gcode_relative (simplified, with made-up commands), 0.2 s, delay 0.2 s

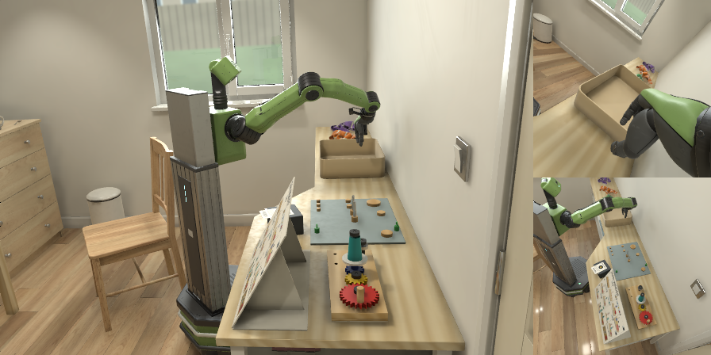R 523 -383 205, -2 2 -100, 53 85 0, 21, tips 15 22 125, 15 72 125, 7 44 75, -10 40 66. Base. Camera -917 -1776 737, 53 79 -32, 82 -57 -6

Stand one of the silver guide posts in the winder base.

G91 G1 X0.0 Y0.0 Z0.0 A0.0 B0.0 C0.0 S20.5
M100 (base) 5.8 -0.3 -6.9
